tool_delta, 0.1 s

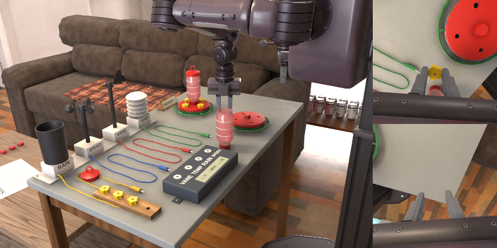R 379 457 1423, 0 100 0, 17 0 98, 38. L 114 491 1173, -1 100 0, 99 0 -16, 25. Base. Camera 577, -2 41 91, 100 4 0

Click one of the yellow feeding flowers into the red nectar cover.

R500500500500500500500 L535544498500500503475 B500500500
